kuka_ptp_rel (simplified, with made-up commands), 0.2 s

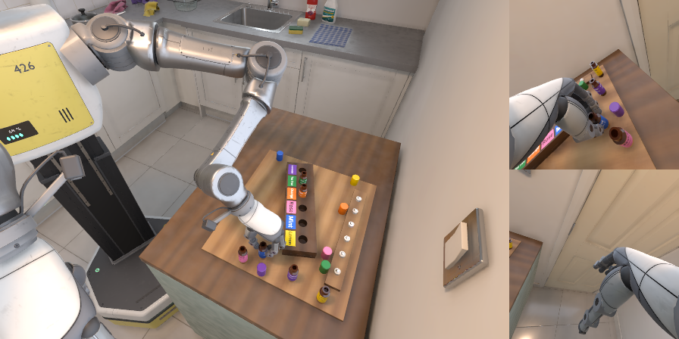R joints 81 37 -47 93 -126 97 -120, 661 -26 327, 0 0 -100, 100 0 0, 104, tips 9 -10 133, 25 112 135, 7 113 135, -11 113 131. L joints 60 64 -88 119 30 -79 115, 613 292 58, 0 0 -100, -86 -51 0, 18, tips 15 -30 134, 26 -65 135, 7 -65 136, -11 -43 71. Torso joints 815. Base. Camera 843 67 699, -52 44 -73, 64 77 0

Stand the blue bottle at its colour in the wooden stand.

R: PTP_REL {A1 0.00, A2 0.02, A3 0.01, A4 0.05, A5 0.01, A6 0.02, A7 0.02}
L: PTP_REL {A1 0.00, A2 -0.07, A3 0.01, A4 0.04, A5 -0.02, A6 -0.11, A7 0.05}
L: GRIP(1.5)
L: SET_thumb({thumb_x 0.8, thumb_y -7.8, thumb_z -3.1})
L: SET_index({index_x -1.1, index_y 3.1, index_z -0.7})
L: SET_middle({middle_x 0.0, middle_y 2.9, middle_z -1.0})
L: SET_ring({ring_x 0.0, ring_y 0.0, ring_z -3.1})
